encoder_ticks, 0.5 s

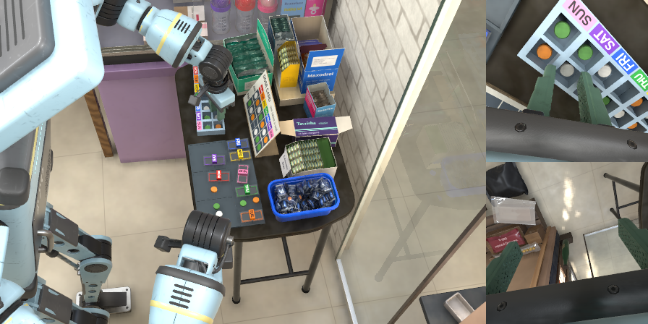R joints 73 39 -67 116 70 -102 70, 400 -164 949, 0 0 -100, 0 100 0, 110. L joints 52 54 -64 82 63 -68 58, 434 405 736, 0 0 -100, -52 85 0, 26. Torso joints 491. Base. Camera 415 -580 2066, 5 52 -85, 100 -6 2
2883,2489,1286,3367,2842,885,2847,110,2638,2664,1316,2984,2768,1273,2708,26,491,0,0,2048

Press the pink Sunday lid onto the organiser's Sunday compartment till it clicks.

2883,2490,1286,3366,2842,885,2845,110,2669,2648,1314,3028,2758,1222,2691,26,491,0,0,2048
